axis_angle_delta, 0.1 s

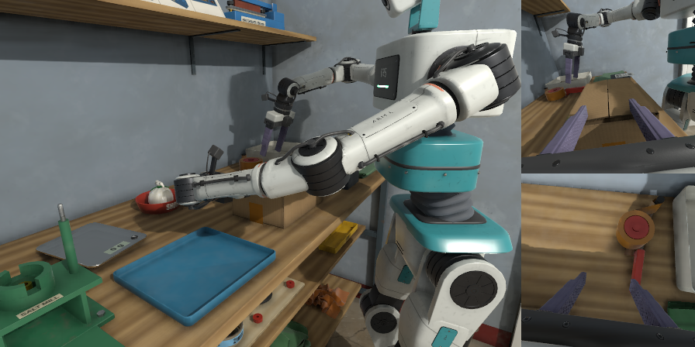R 456 -418 128, 28 -18 -94, -55 -83 0, 88. L 470 -20 131, -48 -86 -17, -87 48 -1, 84. Base. Camera 368 844 400, 10 -95 -28, -99 -10 -3

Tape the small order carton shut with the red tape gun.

right position: 0.5 -5.1 -1.5; rotation: -0.50 -0.75 -0.43 3.5; gripper: 6.4
left position: 0.0 0.1 -0.6; rotation: 0.99 -0.16 0.03 0.9
base: 0.0 0.0 0.0
